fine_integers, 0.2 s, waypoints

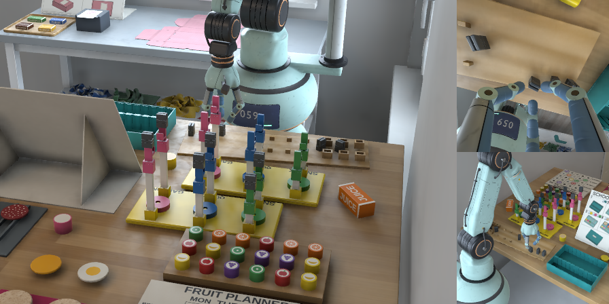R 295 -53 66, 0 0 -100, -20 -98 0, 32, tips 0 -24 146, 21 12 146, -21 12 147. Base. Camera 1990 338 862, -87 -19 -46, -22 98 1
29501,-5343,6583,-31232,3212,-12,3180,0,-2399,14639,2065,1175,14636,-2082,1184,14671,0,0,0

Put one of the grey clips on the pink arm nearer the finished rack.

29501,-5343,5583,-31245,3076,-12,3193,0,-2407,14638,2074,1190,14635,-2065,1193,14642,-10,12,1
